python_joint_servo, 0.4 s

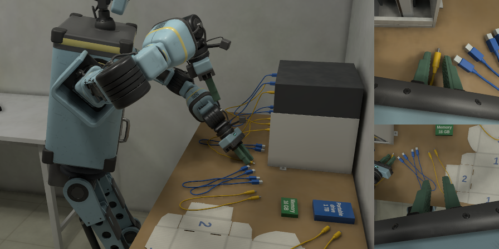R joints 145 68 -104 130 99 -90 61, 375 -299 1217, 38 -1 -92, -1 -100 1, 22. L joints 70 16 -88 88 23 -51 55, 535 -46 866, 60 -38 -70, -54 -84 0, 22. Torso joints 500. Base. Camera 222 -1498 1632, 5 92 -39, 100 -6 -2
right.servo_j([2.535, 1.188, -1.817, 2.270, 1.730, -1.570, 1.065])
right.gripper.move(0.022)
left.servo_j([1.214, 0.281, -1.528, 1.528, 0.400, -0.887, 0.967])
left.gripper.move(0.022)
torso.move(0.500)
base.move(0.000, 0.000, 0.000)

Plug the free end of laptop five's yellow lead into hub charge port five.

right.servo_j([2.534, 1.188, -1.818, 2.269, 1.730, -1.570, 1.064])
left.servo_j([1.212, 0.280, -1.530, 1.525, 0.397, -0.884, 0.970])
left.gripper.move(0.000)
